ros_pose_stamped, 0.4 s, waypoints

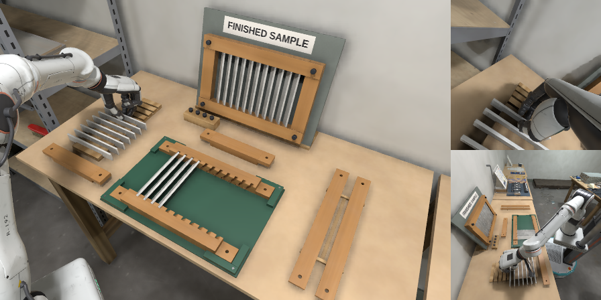R 475 603 41, -1 -1 -100, 90 43 -1, 8, tips 21 51 176, 34 81 178, 9 81 178, -14 57 94, -30 55 85. Base. Camera 283 -320 736, 40 58 -71, 82 -57 0
pose: {position: {x: 0.4753, y: 0.6034, z: 0.0413}, orientation: {x: -0.532, y: -0.847, z: 0.005, w: 0.003}}
gripper: {position: 0.0081}
thumb: {thumb_x: 0.0210, thumb_y: 0.0514, thumb_z: 0.1765}
index: {index_x: 0.0335, index_y: 0.0807, index_z: 0.1780}
middle: {middle_x: 0.0088, middle_y: 0.0809, middle_z: 0.1776}
ring: {ring_x: -0.0144, ring_y: 0.0574, ring_z: 0.0937}
little: {little_x: -0.0304, little_y: 0.0550, little_z: 0.0846}
base: {forward: 0.0000, left: 0.0000, turn_left: 0.000}

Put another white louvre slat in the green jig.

pose: {position: {x: 0.4750, y: 0.6039, z: 0.0405}, orientation: {x: -0.533, y: -0.846, z: 0.002, w: 0.005}}
gripper: {position: 0.0000}
thumb: {thumb_x: 0.0215, thumb_y: 0.0580, thumb_z: 0.1757}
index: {index_x: 0.0336, index_y: 0.0747, index_z: 0.1781}
middle: {middle_x: 0.0088, middle_y: 0.0760, middle_z: 0.1776}
ring: {ring_x: -0.0145, ring_y: 0.0574, ring_z: 0.0936}
little: {little_x: -0.0297, little_y: 0.0554, little_z: 0.0840}
base: {forward: -0.0001, left: 0.0002, turn_left: 0.000}
